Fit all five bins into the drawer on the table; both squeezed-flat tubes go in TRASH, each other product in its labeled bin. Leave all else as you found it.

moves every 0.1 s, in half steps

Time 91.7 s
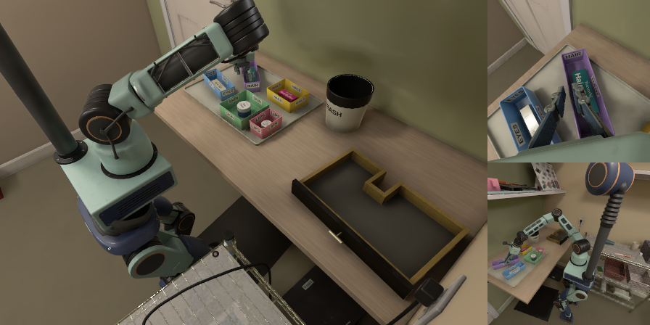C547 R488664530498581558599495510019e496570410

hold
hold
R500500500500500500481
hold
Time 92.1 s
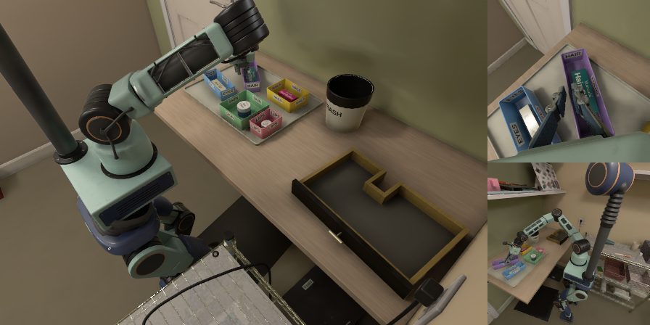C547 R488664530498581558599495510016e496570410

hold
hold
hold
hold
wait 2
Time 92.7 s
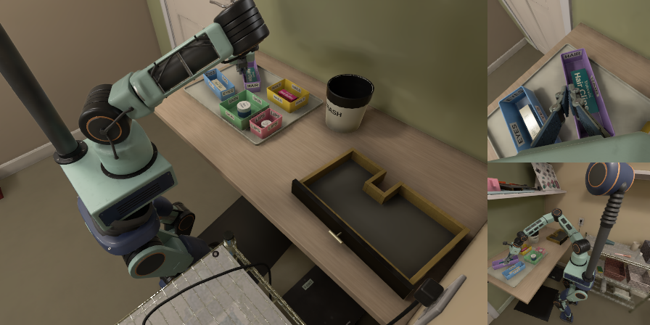C547 R488665530498581558599495510002e496570410

R501488502
R500472500
R500446500500500497500e496482485
R500426497
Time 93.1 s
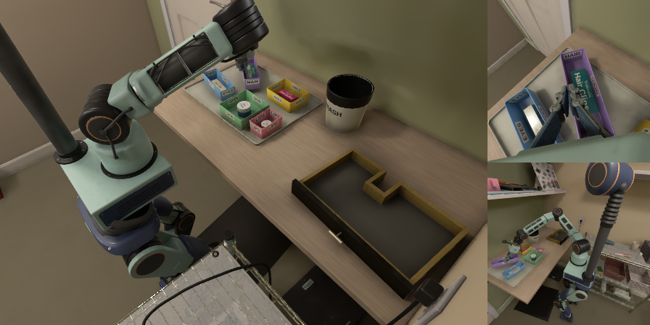C547 R489658530498581558599495510002e495568408

R504416489500506500500
R512418474501512502500
R521444451500522500500
R531474432500532500500
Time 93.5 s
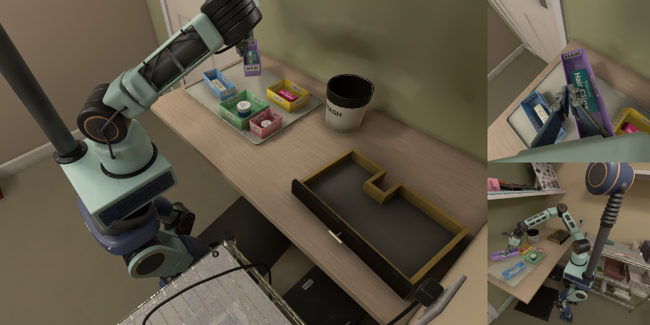C547 R491642524504581558600495501002e491557400

R535492423500536500500
R535498423500536500500
R535500423499538498500
R536498422499538498500
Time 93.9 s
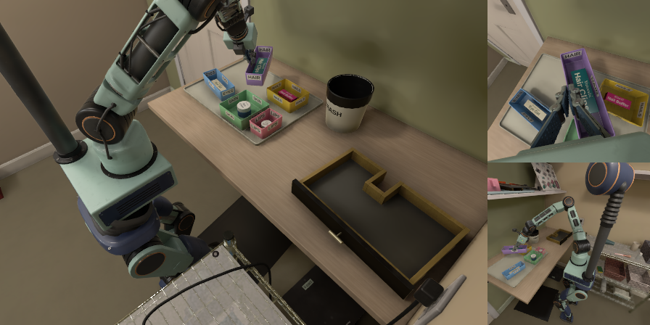C547 R499642508520581555596494473002e477541393

R533498422500536500500e437450485
R535500421498538501500
R535498423498538501500
R535498423499536498500
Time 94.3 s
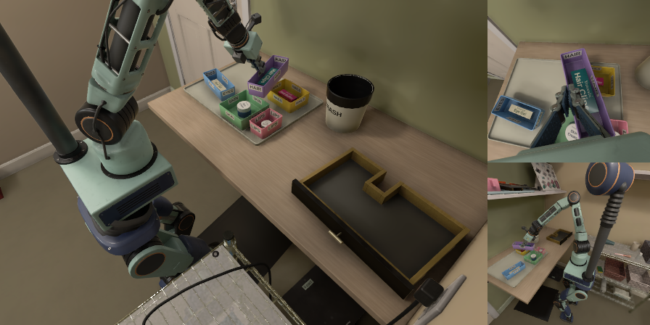C547 R507641491535581547585495447002e464531390

R535498421499536498500
R535498421499538498500e461478497
R535500421500538500500e469484495
R536500422500538500500e471486496
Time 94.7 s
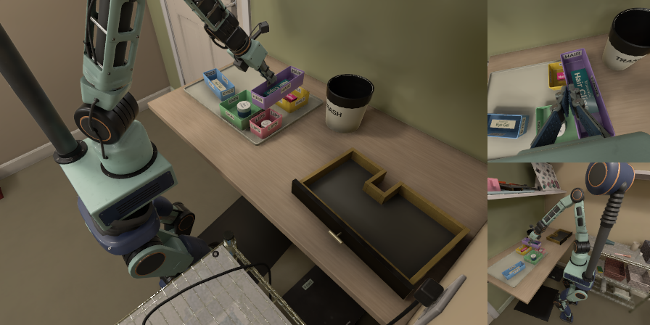C547 R515641473547581536567494426002e454525389

R535500421497538500500
R533498422497536500500
R533498422500536500500
R535498421500538500500
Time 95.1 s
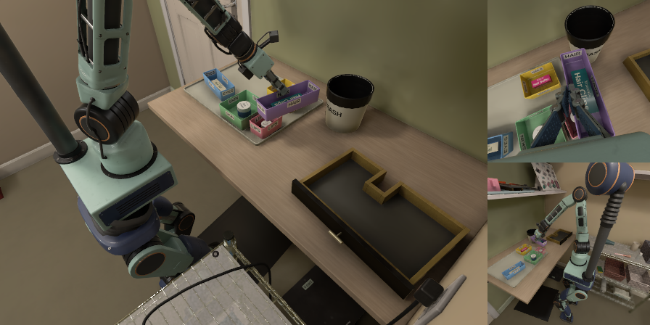C547 R522641456555581521544494410002e449523389

R533498422499538498500
R533498422499536498500
R533498422500536500500e507504489
R535498421498538501500
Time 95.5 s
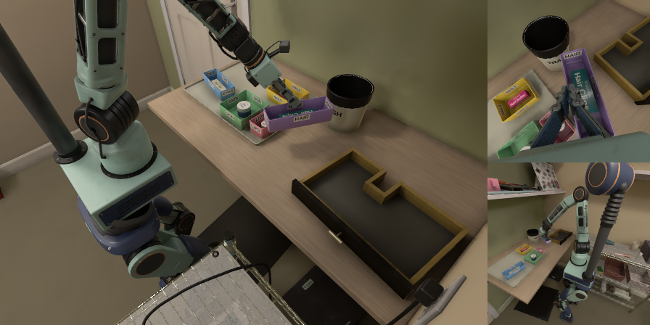C547 R530641439559581505517494402002e448523387

R535500421497538500500
R532498423499536498500
R532498423499536498500
R535498421499536498500
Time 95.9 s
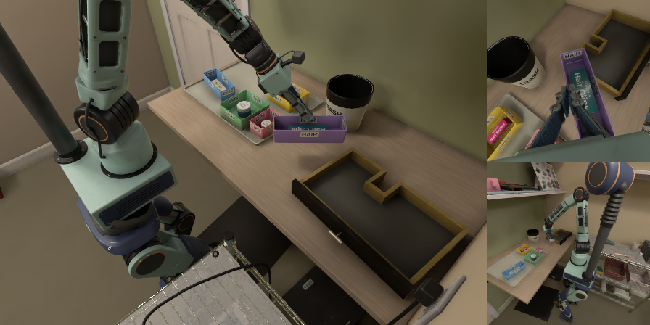C547 R538641421558581488489494401002e450524385

R533500422500538500500
R533498422500538500500e526514481
R532498420499536498500e530518480
R532498420499536498500
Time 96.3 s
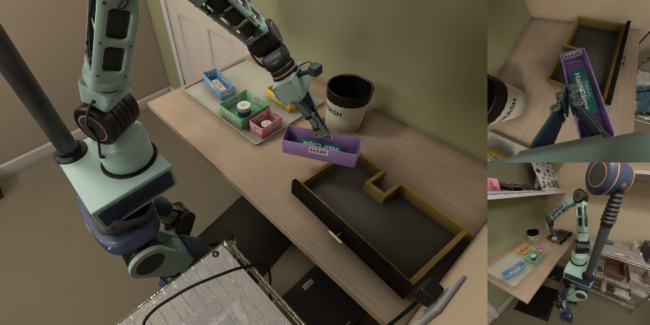C547 R545641404552581472461494408002e456527382

R532496423500536500500
R532498423498536501500
R532504423497536500500
R530512430499536498500
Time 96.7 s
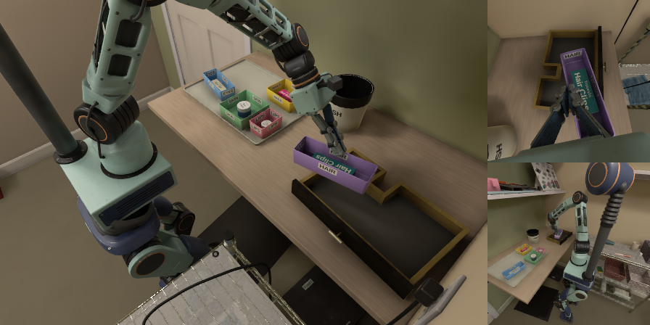C547 R552641387541581459437493422002e463531378

R528524437499536498500
R523534444499534498500
R514532461500526500500
R507522478500516500500
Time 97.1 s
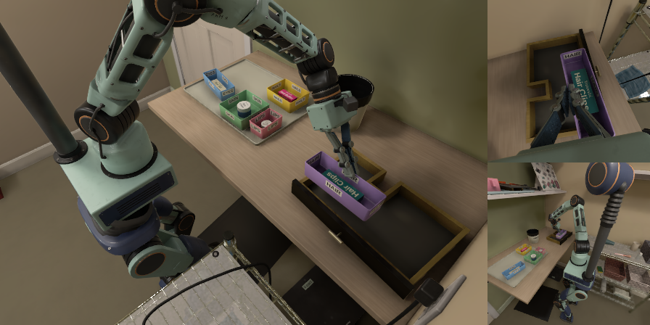C547 R557647375530581450420493440002e473539377

R504510492
R502504499499502498500e506508495
hold
hold
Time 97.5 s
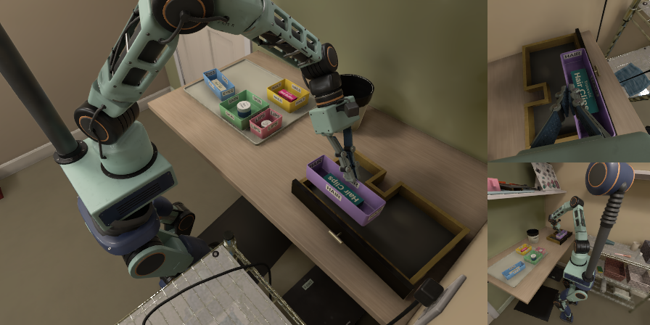C547 R558649374529581449418493443002e475541376

R498506501
R500518503502500499500
R501528502
R501532502
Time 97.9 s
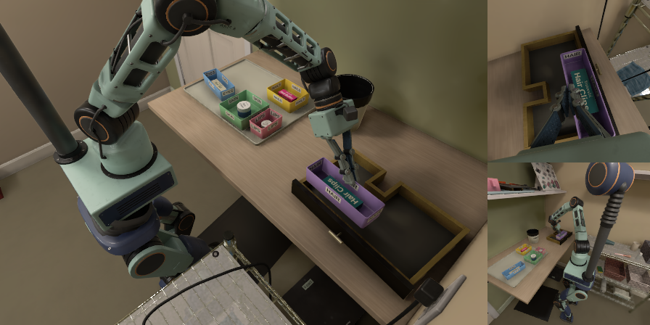C547 R558651374530581449418494443002e476542376

R498534501
R498534501
R500532500
R500528500
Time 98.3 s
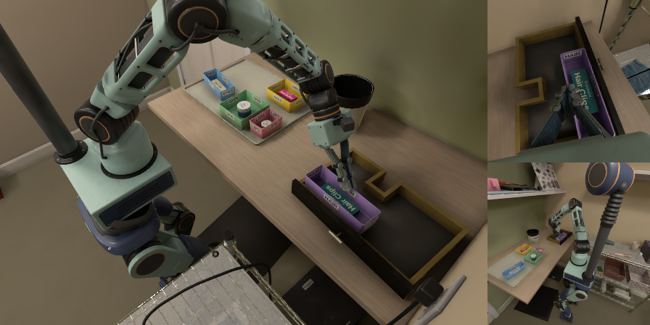C547 R558659374530581449418494443002e480545376

R500524500
R500520500500500500510
R500510500500500500507
hold
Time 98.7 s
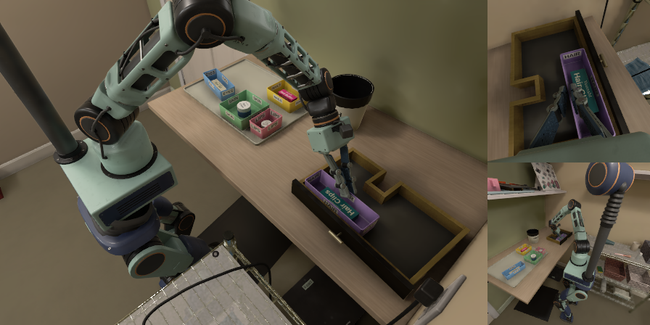C547 R558664374530581449418494443016e482547377

hold
hold
hold
R500488500
R498474501500498500500
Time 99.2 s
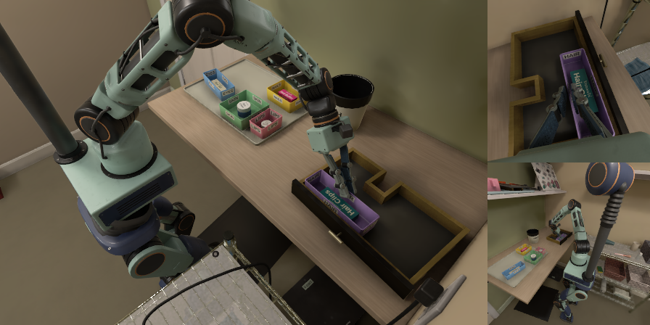C547 R558663374529581449418494443013e481547377

R494452508500496500500
R487438522500492500500
R469446547500482500500e453454506
R452464570500472500500e448454513
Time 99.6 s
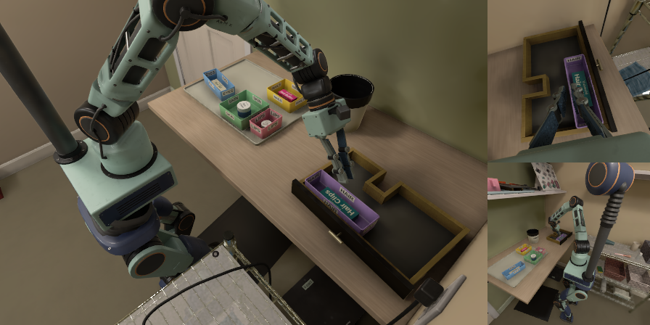C547 R554652380534581452423495437013e473539378

R442480580500466500500e449458520
R442492586500464500500
R442498586500466500500
R442500586501466502500
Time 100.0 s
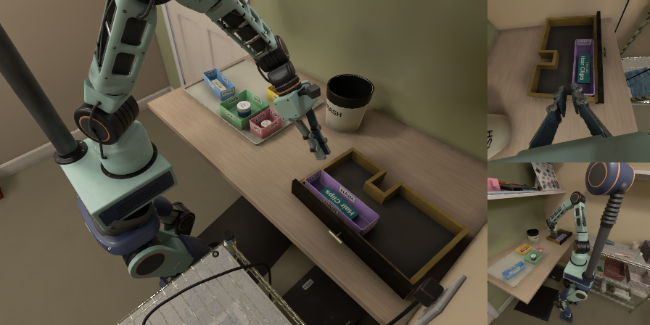C547 R543649395545580461439495421013e463530383

R442500586501464502500
R441500585501466502500e466480519
R442500586501466502500e470484517
R442500586501464502500e472484519
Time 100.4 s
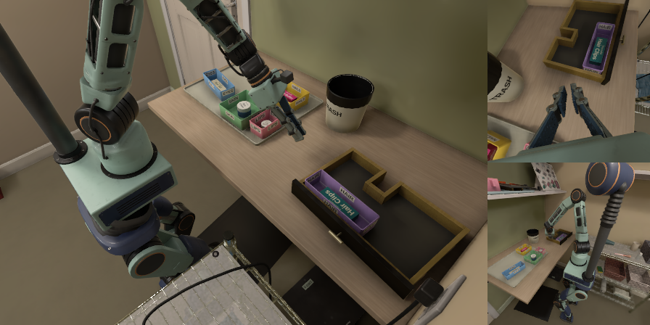C547 R528649417554581476466495406013e455526388

R440500587501464502500e473486520
R442498586500466500503e474488519
R442498586500466500500e477492519
R442500589501464502500e481492518
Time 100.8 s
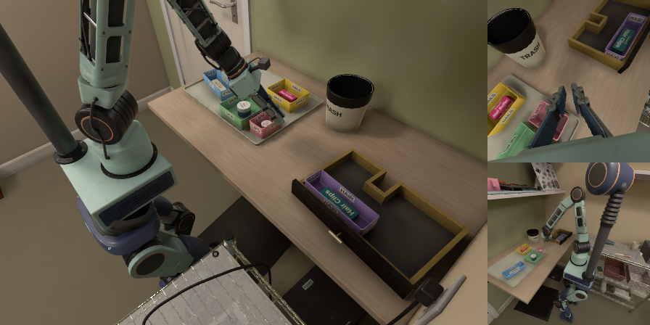C547 R515649435559581491492495400016e449523393

R445500589501464502500e487496516
R445498589501464502500e492498515
R442498589501464502500
R440498587501464502500
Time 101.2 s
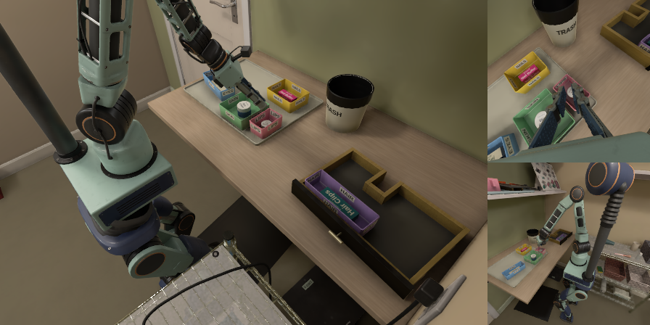C547 R502648455558581507519495402016e447523397

R439502583501464502500
R438504582501464502500
R438508579501464502500e524512519
R443514578503466500500e537518521
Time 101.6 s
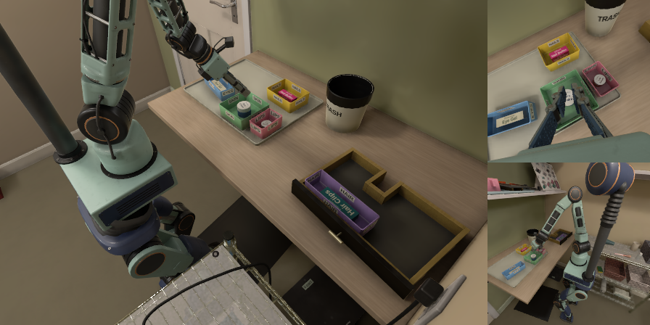C547 R489649473554581523544496411016e450524401

R452526567503468500500e549526527
R460534555500470500500e553532528
R473532536500478500500
R486522520501486502500
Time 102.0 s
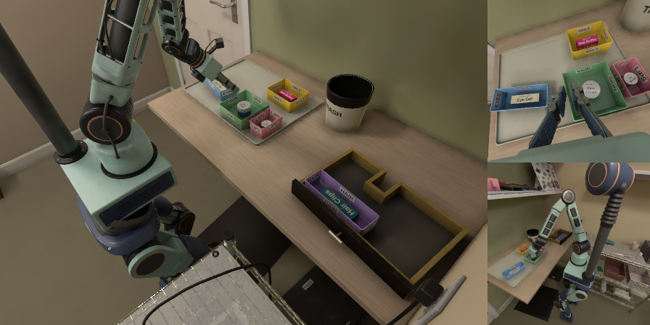C547 R480655485548581534562496422016e460530407

R492510509
hold
hold
hold
hold
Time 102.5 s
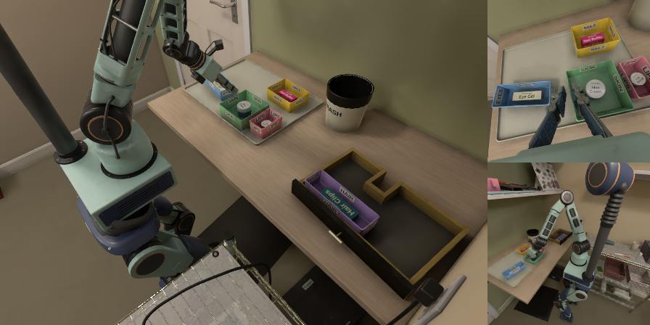C547 R479657486546581536564497423016e462531408

R502510499
R502520499
R502528499
R499530498499500498500
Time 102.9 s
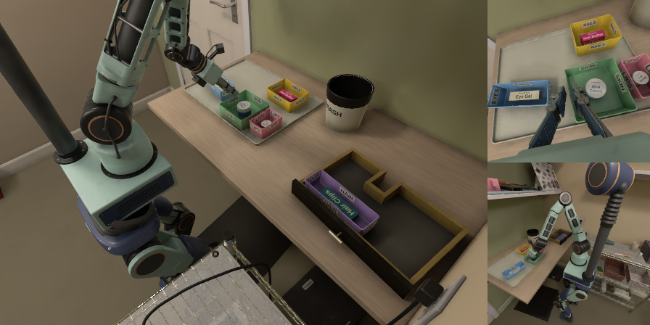C547 R479660486546581536564497423016e466534410

R499526498
R500520500
R500510500
hold
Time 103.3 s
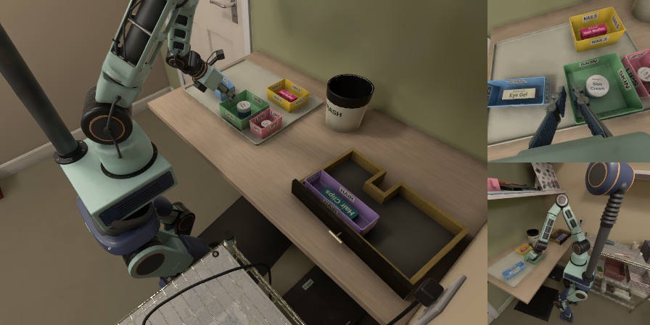C547 R479665486547581535564496424016e470538413

hold
R500500500500500500484
hold
hold
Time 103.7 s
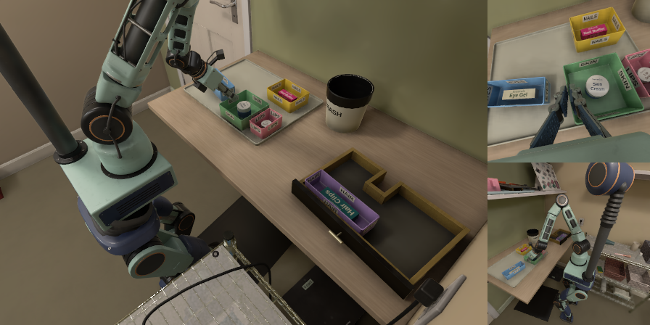C547 R479665486547581535564496424002e470538413

hold
hold
hold
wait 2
R500488500499500498500
